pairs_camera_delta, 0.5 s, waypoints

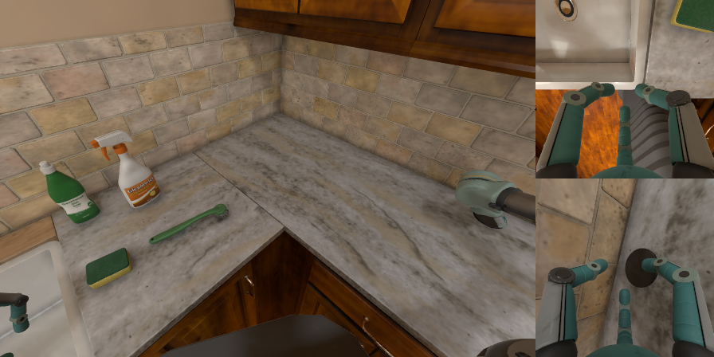R 703 88 686, 78 26 57, -54 73 41, 56, tips 0 -36 147, 32 18 146, -31 18 146. L -440 274 368, 0 75 66, 27 -64 72, 35, tips 0 26 147, 22 -12 147, -22 -13 147. Base. Head -14 41. Camera 587, 0 -75 -66

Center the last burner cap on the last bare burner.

R: position x=+59 y=-1 z=+28 rotation rx=+0.0 ry=+0.0 rz=-0.1 grip=+1 thumb thumb_x=+0 thumb_y=+0 thumb_z=+0 index index_x=+0 index_y=+0 index_z=+0 middle middle_x=+0 middle_y=+0 middle_z=+0 | L: position x=+0 y=+0 z=+1 rotation rx=+0.0 ry=+0.1 rz=+0.0 grip=+1 thumb thumb_x=+0 thumb_y=+1 thumb_z=+0 index index_x=+0 index_y=+0 index_z=+0 middle middle_x=+0 middle_y=+0 middle_z=+0 | base forward=+0 left=+0 turn_left=+0.0
